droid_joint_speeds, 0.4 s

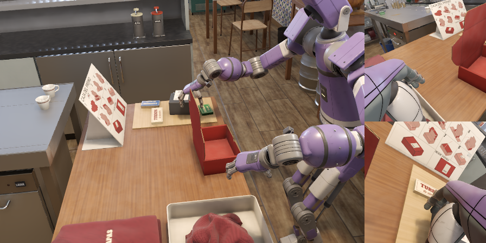R joints 51 38 -28 98 18 -86 45, 555 -294 929, -2 -7 -100, 93 -37 0, 81, tips 15 -1 125, 21 94 125, 4 95 125, -13 95 122. L joints 67 71 -42 76 114 -71 -24, 485 384 1038, -19 -38 -91, -90 44 0, 96, tips 15 12 123, 21 -106 124, 4 -106 126, -13 -107 122. Torso joints 485. Base. Camera 789 1226 1764, -10 -85 -52, -99 15 -6

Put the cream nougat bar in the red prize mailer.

[0.00, 0.00, 0.00, 0.00, 0.00, 0.00, 0.00, 0.16, 0.000, 0.000, 0.000, 0.000, 0.000, 0.000, 0.000, 0.000, 0.000, 0.000, 0.000, 0.000, 0.00, 0.00, 0.00, 0.00, 0.00, 0.00, 0.00, 0.00, 0.000, 0.000, 0.000, 0.000, 0.000, 0.000, 0.000, 0.000, 0.000, 0.000, 0.000, 0.000, 0.000, 0.042, -0.147, 0.159]
